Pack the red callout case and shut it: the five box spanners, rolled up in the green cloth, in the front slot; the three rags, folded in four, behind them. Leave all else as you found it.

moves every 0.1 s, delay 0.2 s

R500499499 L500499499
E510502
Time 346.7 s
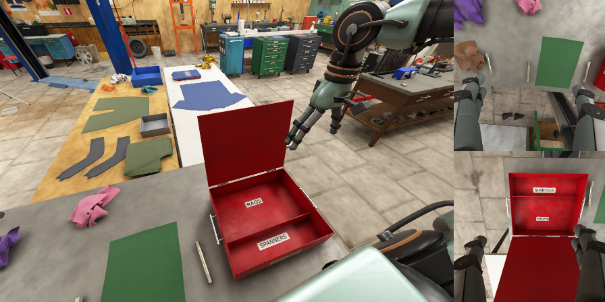C543 R556569338500600500407500462126t500425646i512574647m488574647e605501276 L380570277500600500593500538126t500575645i512426647m488426647e396489202 E478542

E535506
E568512
R501499498 E597517
E611519
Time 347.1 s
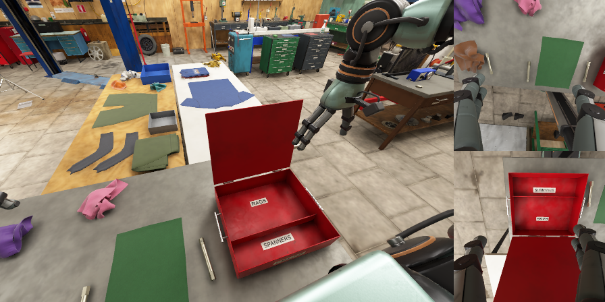C544 R569569331500600500404500474126t500425646i512574647m488574647e610500263 L386569291500600500597500526126t500575645i512426647m488426647e394489215 E484544

E605518
E581514
hold
hold
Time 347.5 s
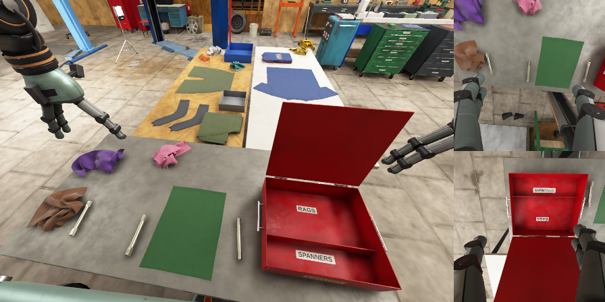C548 R606567291500600500402500518126t500425646i512574647m488574647e614499212 L424568334500600500598500482126t500575645i512426647m488426647e398487262 E510548

hold
hold
hold
hold
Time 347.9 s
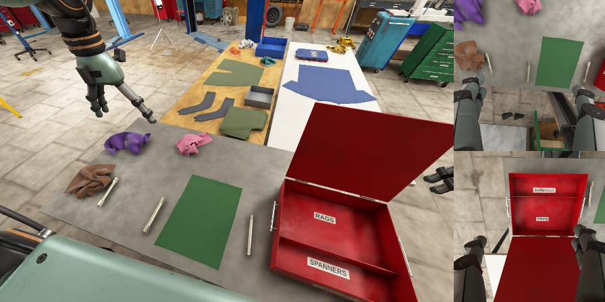C549 R610567283500600500403500525126t500425646i512574647m488574647e612498204 L432567339500600500597500475126t500575645i512426647m488426647e401487269 E514549

hold
R499498499 L499498498
R499494499e500494501 L499494498e500494500
R500486499e501487501 L500487499e500486501
R500479498e500480501 L500479499e501480501
R500474498e497476500 L500474498e502477499
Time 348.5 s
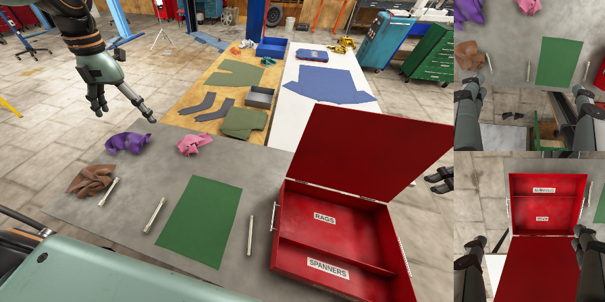C549 R610567283500600500403500525126t500425646i512574647m488574647e612498203 L432567339500600500597500475126t500575645i512426647m488426647e401487269 E514549

R499473499e496474501 L499473498e502477499
R499475499e497476501 L499475499e502478500
R499478499e499478501 L499478500e501479501
R499481499e501481501 L499481499e500480501
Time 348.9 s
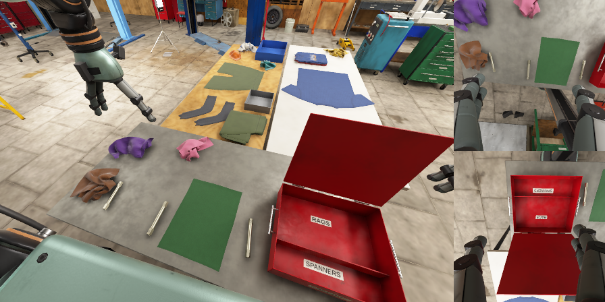C549 R610565283500600500403500525126t500425646i512574647m488574647e611497204 L432565339500600500597500475126t500575645i512426647m488426647e401486269 E514549

R500481499e501480501 L500481499e500480501
R500479499e500480501 L500479499e500479501
R500479498e500480501 L499479498e500480501
R499482498e502482501 L499482498e499481502
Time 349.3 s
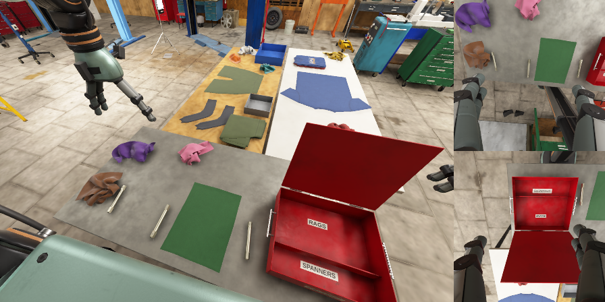C549 R610565283500600500403500525126t500425646i512574647m488574647e611497203 L432566339500600500597500475126t500575645i512426647m488426647e401487269 E514549

R499489498e504487501 L499489498e499485503
hold
L500499499
hold
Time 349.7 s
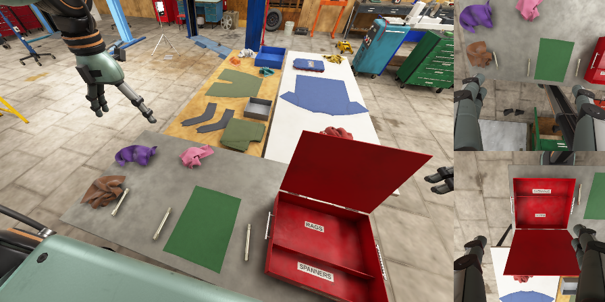C549 R610567283500600500403500525126t500425646i512574647m488574647e612499204 L432568339500600500597500475126t500575645i512426647m488426647e400487269 E514549

R500498499
hold
B500502500
B500512500
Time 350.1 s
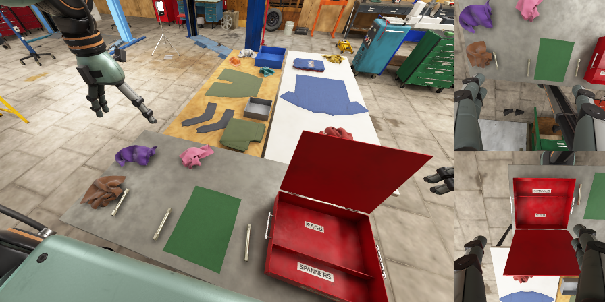C549 R610567283500600500403500525126t500425646i512574647m488574647e612498203 L432567339500600500597500475126t500575645i512426647m488426647e400487269 E514549

B500527500
B500541500
B500552500
B500557500
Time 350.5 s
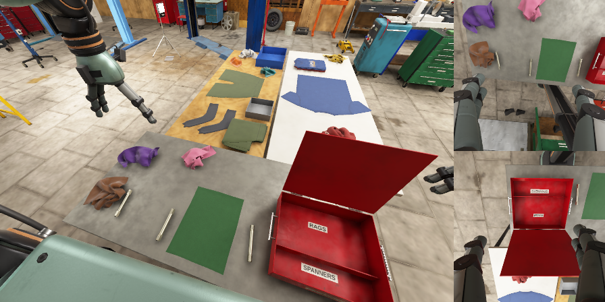C549 R609568283499600500403499525126t500425646i512574647m488574647e608498205 L431566339499600500597501475126t500575645i512426647m488426647e396487270 E514549

B500558500
B500552500
B500543500
B500529500
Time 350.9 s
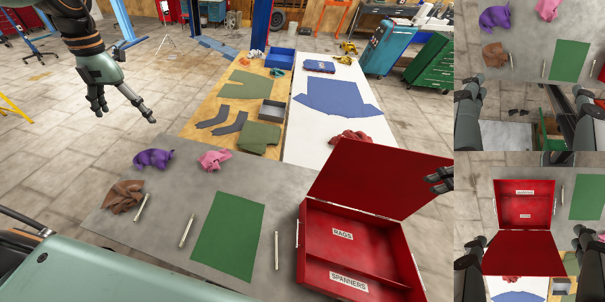C549 R610566282501600500403501525126t500425646i512574647m488574647e615498203 L433568339501600500597499475126t500575645i512426647m488426647e403487268 E514549

B500515500
hold
hold
hold
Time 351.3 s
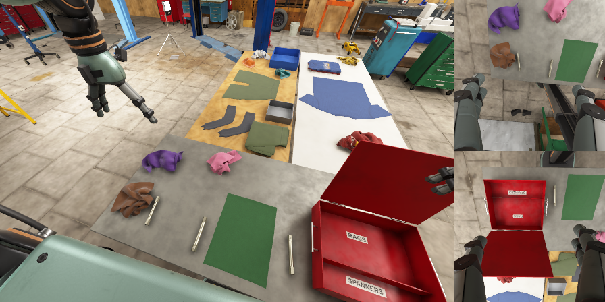C549 R611567282500600500403500525126t500425646i512574647m488574647e614499203 L433567339500600500597500475126t500575645i512426647m488426647e403486268 E514549

hold
hold
B500500500
hold
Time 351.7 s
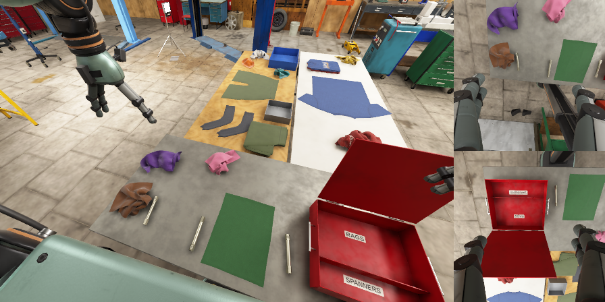C549 R610567283500600500403500525126t500425646i512574647m488574647e611498204 L432567339500600500597500475126t500575645i512426647m488426647e400487269 E514549

L501500499
L504501500501500499500
L504503502502500498500
L502505503502500497500
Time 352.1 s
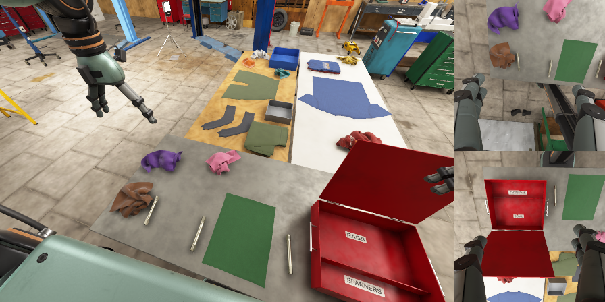C549 R610567283500600500403500525126t500425646i512574647m488574647e612498204 L432568340501600500597499475126t500575645i512426647m488426647e400487269 E514549

L502508505502500496500
L503509506503500495500
L504510507504500494500
L506510508504500493500
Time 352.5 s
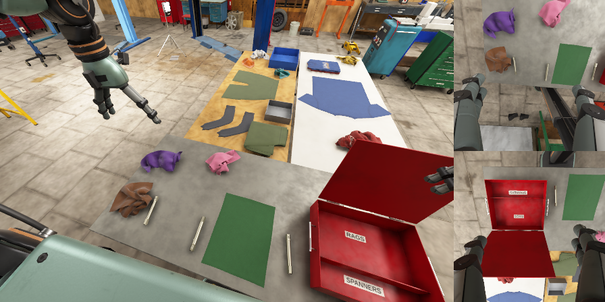C549 R610567283500600500403500525126t500425646i512574647m488574647e612498203 L434571342506600503597495475126t500575645i512426647m488426647e398489271 E514549

L508511508504499492500
L510512508504499491500
L511513508505499490500
L511512507505498490500
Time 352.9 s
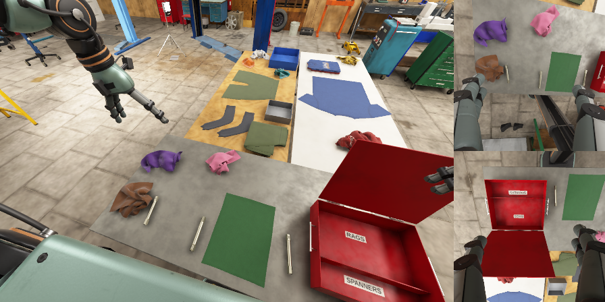C549 R610567283500600500403500525126t500425646i512574647m488574647e612498204 L438576346518598509596485475126t500575645i512426647m488426647e392495274 E514549

L512511507504498489500
L514511506503497487500
L515511504503497486500
L516510503502496486500
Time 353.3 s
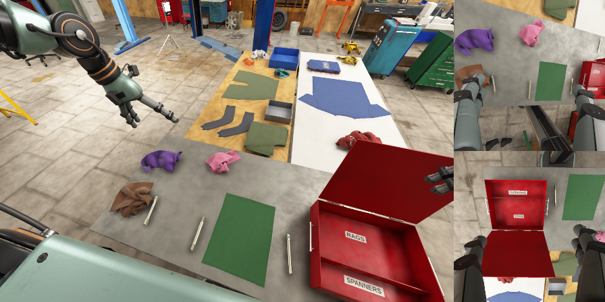C549 R610567283500600500403500525126t500425646i512574647m488574647e612498203 L444582350534593516592470477126t500575645i512426647m488426647e385502276 E514549

L517508502501495485500
L517506500500495484500
L518504499499495483500
L518503498498494482500
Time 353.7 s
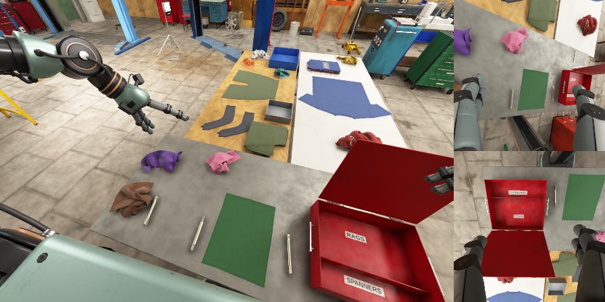C549 R610567283500600500403500525126t500425646i512574647m488574647e612498203 L452586351553583520585450482126t500575645i512426647m488426647e377513278 E514549

L519502497497493482500
L519500496496493481500
L519498496495493480500
L519496496495494480500
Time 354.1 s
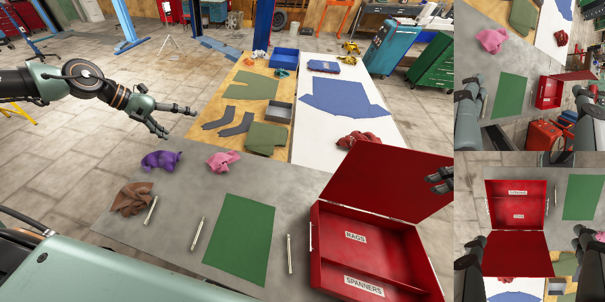C549 R610567283500600500403500525126t500425646i512574647m488574647e612498203 L461586351571566522569428493126t500575645i512426647m488426647e370528278 E514549

L518494496495494480500
L518493496494493479500
L516491497493493479500
L515489497492493478500e496547494
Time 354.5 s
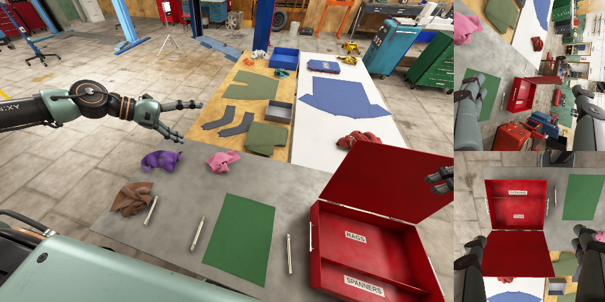C549 R610567283500600500403500525126t500425646i512574647m488574647e612498203 L470584350586544526544410506126t500575645i512426647m488426647e366545277 E514549

L514488497492492478500e498551495
L513486498492492477500e502550494
L511486498491493477500
L509485499490493476500
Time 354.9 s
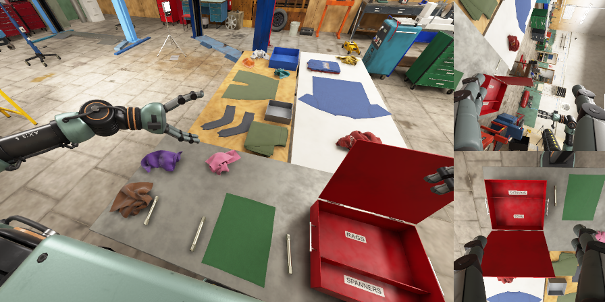C549 R610567283500600500403500525126t500425646i512574647m488574647e612499203 L476579350593517532511403521126t500575645i512426647m488426647e366565275 E514549

L507483499490493477500
L505484500490494477500
L503484500489494476500
L501484501489494476500
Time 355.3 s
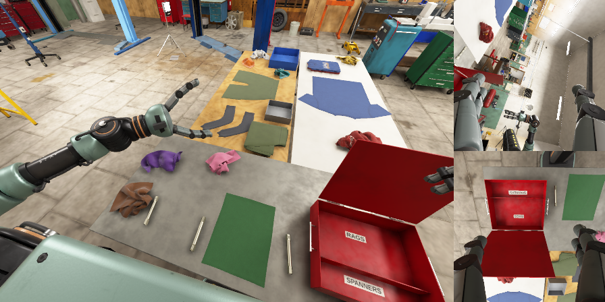C549 R610567283500600500403500525126t500425646i512574647m488574647e612498204 L480571351591490541474410535126t500575645i512426647m488426647e370586271 E514549

L499484501488494475500
L497484501489494476500
L495486501488495476500
L493487502488496475500
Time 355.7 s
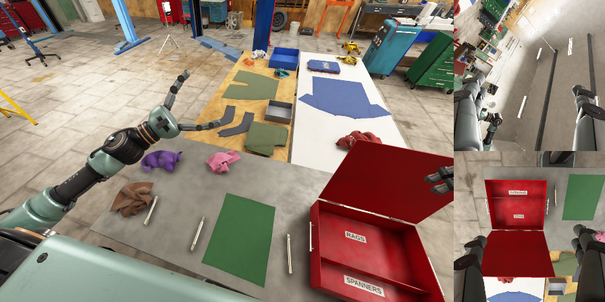C549 R610567283500600500403500525126t500425646i512574647m488574647e612498204 L479564352578467553441433545126t500575645i512426647m488426647e381604266 E514549

L492488502488496475500
L491489502488496476500
L490491502488497476500
L489493501488498476500
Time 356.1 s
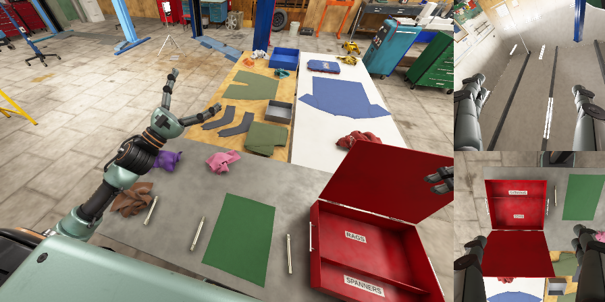C549 R610567283500600500403500525126t500425646i512574647m488574647e612498204 L476559354559452565420469551126t500575645i512426647m488426647e396619260 E514549

L488495501488498475500
L487496502488498475500
L487498502488498477500
L486503503487498477500
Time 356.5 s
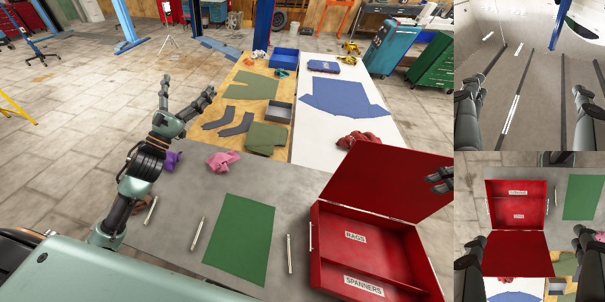C549 R610567283500600500403500525126t500425646i512574647m488574647e612498204 L470556355538447576414510550126t500575645i512426647m488426647e414630253 E514549

L486510505486497478500
L486522508481495481500
L488537511476493487500
L491548511474493495500
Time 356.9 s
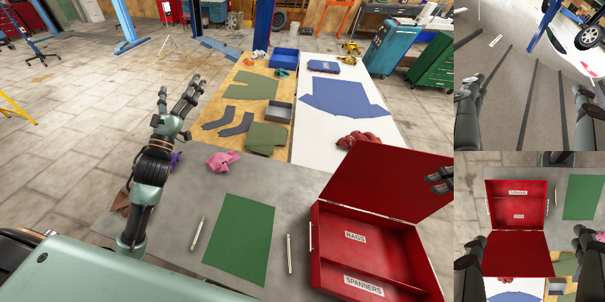C549 R610567283500600500403500525126t500425646i512574647m488574647e612498204 L464562359518457589421547539126t500575645i512426647m488426647e432634247 E514549

L495555508473495503500
L497557504474497508500
L498557499474499510500
L498557494475501512500
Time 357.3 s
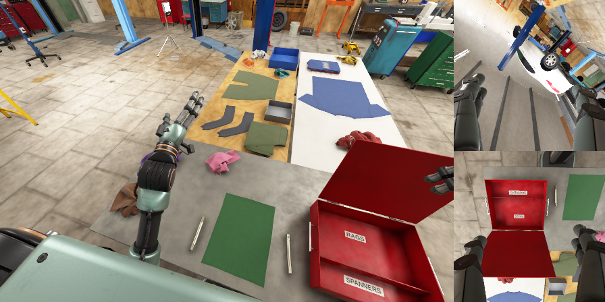C549 R610567283500600500403500525126t500425646i512574647m488574647e612498204 L462585363510494599418556511126t500575645i512426647m488426647e441634241 E514549

L499554490476503513500
L499552486477504514500
L499548483478505513500
L498547480478506513500
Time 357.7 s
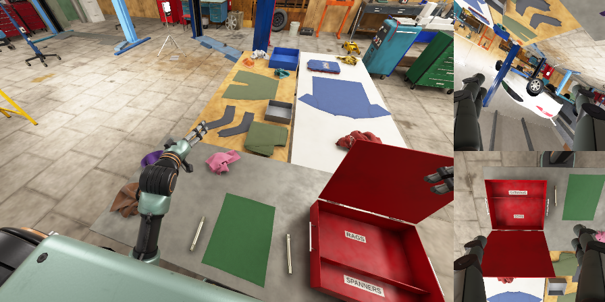C549 R610567283500600500403500525126t500425646i512574647m488574647e612498204 L462610359511532594408540497126t500575645i512426647m488426647e440633238 E514549

L498543478479507512500
L497539476480508511500
L497536474481508510500
L497531474482508509500
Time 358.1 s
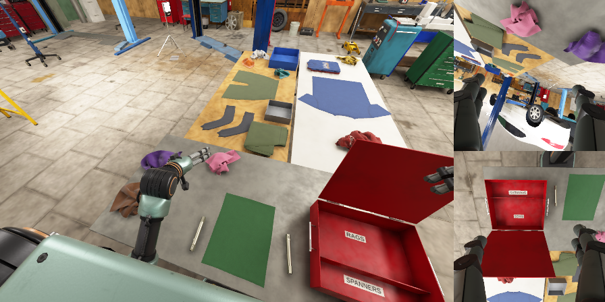C549 R610567283500600500403500525126t500425646i512574647m488574647e612498204 L461631349511561578402521497126t500575645i512426647m488426647e437633236 E514549

L497528474483508508500
L497525474485508508500
L497523474485508507500
L497519475486508506500
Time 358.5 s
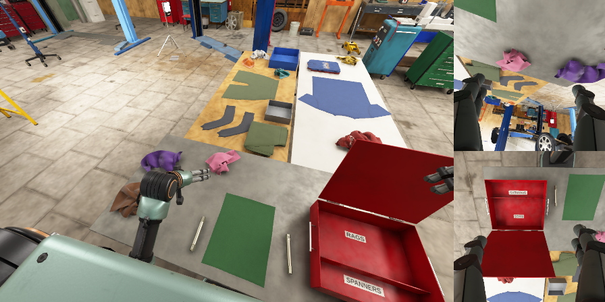C549 R610567283500600500403500525126t500425646i512574647m488574647e612498204 L461644338510580560400508505126t500575645i512426647m488426647e436633234 E514549

L496516477488507505500
L496514479489507504500
L496512480489507504500
L496509482491506504500
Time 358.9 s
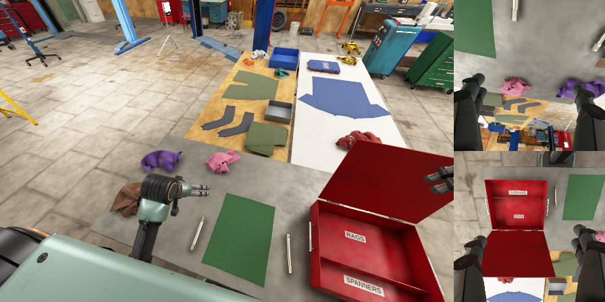C549 R610567283500600500403500525126t500425646i512574647m488574647e612498204 L459652327509590542401502516126t500575645i512426647m488426647e435632233 E514549

L497507484492505503500
L498506485493504502500
L498505488494503502500
L497503491496503501500
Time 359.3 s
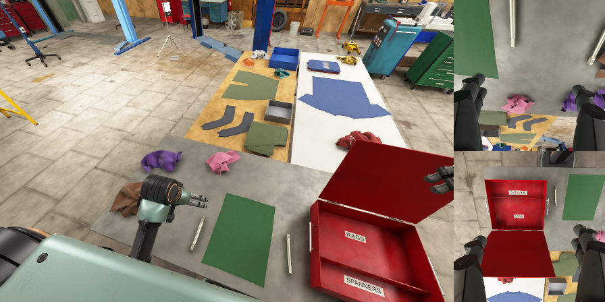C549 R610567283500600500403500525126t500425646i512574647m488574647e612498204 L458656320507595530403500524126t500575645i512426647m488426647e434632233 E514549

L498501493497502501500
L498501495498501500500
hold
hold
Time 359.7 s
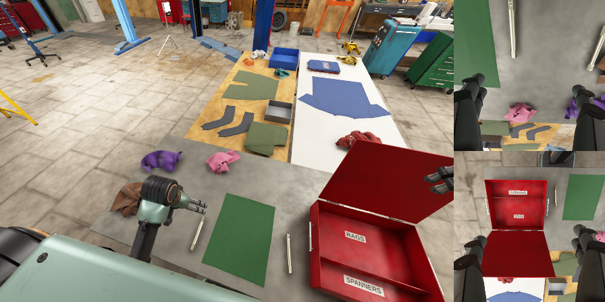C549 R610567283500600500403500525126t500425646i512574647m488574647e612498204 L458657317507597525404500527126t500575645i512426647m488426647e434632232 E514549

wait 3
L499499499
L498498499
hold
hold
L501503495499500501500t500498500i500502500m500502500
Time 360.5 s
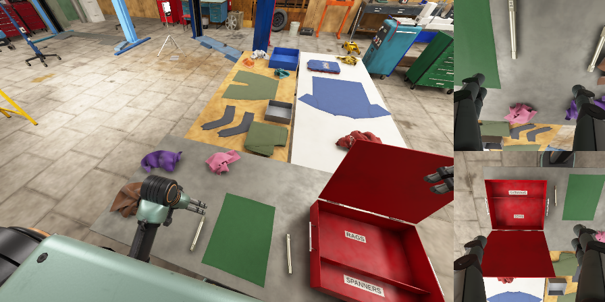C549 R610567283500600500403500525126t500425646i512574647m488574647e612498204 L458657317507597525404500527126t500575645i512426647m488426647e433632233 E514549

L504507491497500501500t500490500i500510500m500510500
L506512486496500501500t500488500i500512500m500512500
L507516484495500501500t500489500i500511500m500511500
L507517484495500502500t500492500i500511500m500511500
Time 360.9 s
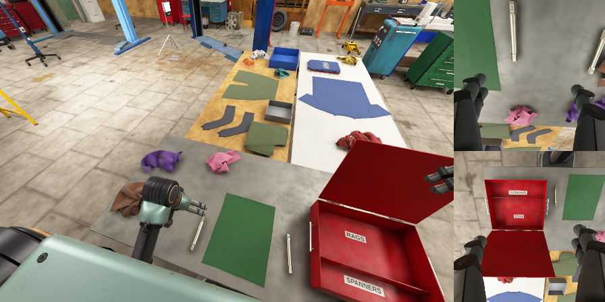C549 R610567283500600500403500525126t500425646i512574647m488574647e612498204 L459659315506597522404500527118t500569646i512433647m488433647e440632229 E514549

L505513488496500501500t500494500i500511500m500511500
L502507494t500495500i500511500m500511500
L499502498499500500500t500494500i500511500m500511500
Lt500493500i500511500m500511500
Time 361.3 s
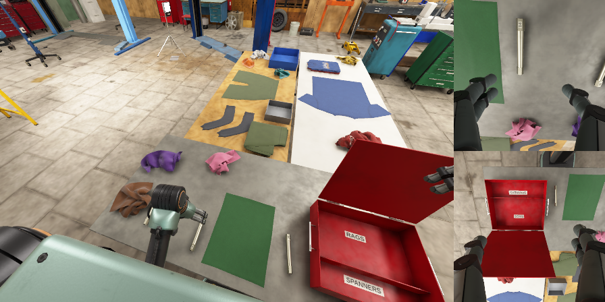C549 R610567283500600500403500525126t500425646i512574647m488574647e611498204 L461666309504599516404500527094t500558646i512447647m488447647e447630225 E514549

L499499500t500492500i500511500m500511500
Lt500491500i500512500m500512500
Lt500491500i500512500m500512500
Lt500491500i500510500m500510500
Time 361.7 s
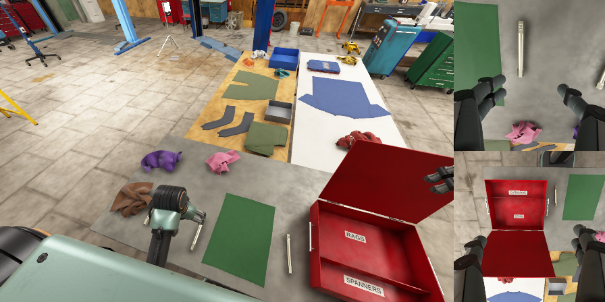C549 R610567283500600500403500525126t500425646i512574647m488574647e612498204 L462666309504599515404500527072t500550646i512460647m488460647e448630225 E514549

Lt500491500i500506500m500506500
Lt500489500
Lt500496499
Lt500493498i500507498m500507498
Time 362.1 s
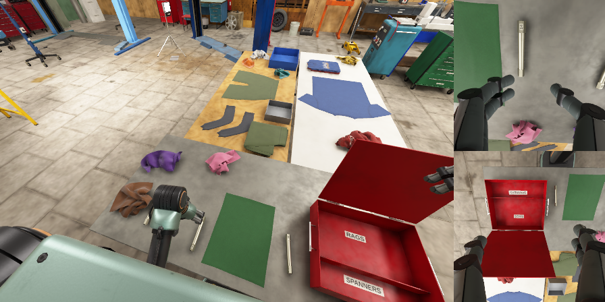C549 R610567283500600500403500525126t500425646i512574647m488574647e612498204 L462666309504599515404500527050t500538646i512471647m488471647e448630225 E514549

Lt500495500i500501500m500501500
L498499500t500493499i500504499m500504499
L497499500t500487497i500508498m500508498 B500498500
L496500501t500500501i500498500m500498500 B499497500
